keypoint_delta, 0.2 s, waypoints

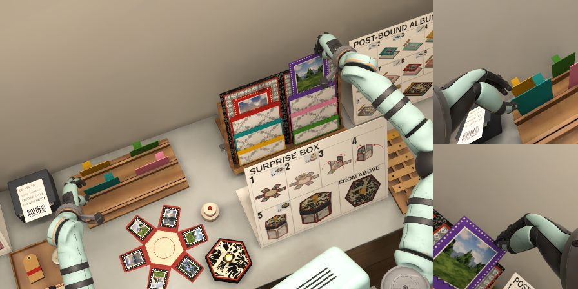R 277 1343 906, -13 93 35, -33 -37 87, 0, tips 12 33 104, 20 42 106, 5 43 105. L -373 1531 569, 20 89 40, 43 29 -85, 25, tips 13 -21 104, 20 -58 105, 5 -58 106. Base. Camera 1676, 0 91 42, 100 0 0

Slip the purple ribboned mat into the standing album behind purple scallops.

R515546492496501492497502492t501511496i498495498m499495497 L500500500502501496498499504t500501500i500501500m500500500 B501500500
